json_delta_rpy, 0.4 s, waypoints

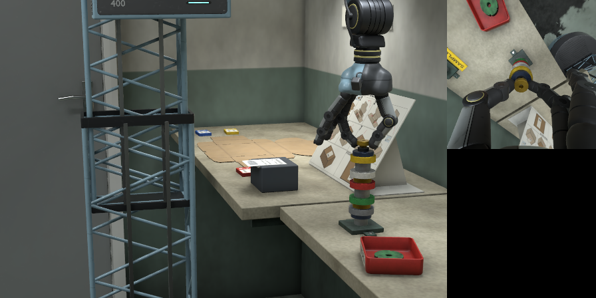R 490 473 216, -1 -1 -100, -64 -77 1, 22, tips 0 -24 175, 30 97 176, 0 21 177, -30 100 175. Base. Camera 1917 -150 511, -96 20 -20, 20 98 -1

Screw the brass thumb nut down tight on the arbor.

{"arm": {"position": {"x": -0.3, "y": 0.0, "z": 0.3}, "rotation": {"roll": 0.0, "pitch": 0.0, "yaw": -0.8}, "grip": 0.18, "thumb": {"thumb_x": 0.0, "thumb_y": -4.0, "thumb_z": -0.5}, "index": {"index_x": 0.0, "index_y": 0.2, "index_z": -0.1}, "middle": {"middle_x": 0.0, "middle_y": 3.4, "middle_z": -0.1}, "ring": {"ring_x": 0.0, "ring_y": -0.4, "ring_z": 0.2}}}
